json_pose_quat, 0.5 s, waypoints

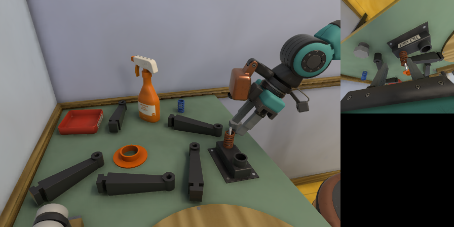R 672 -21 92, 52 -2 -85, 3 100 0, 52. Camera 837 494 424, 4 -86 -50, -100 -4 -1
{"arm": {"position": [0.672, -0.021, 0.092], "rotation": [0.273, 0.016, 0.962, -0.004], "gripper": 0.052}}

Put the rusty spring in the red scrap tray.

{"arm": {"position": [0.701, 0.001, 0.048], "rotation": [0.322, -0.001, 0.947, 0.000]}}
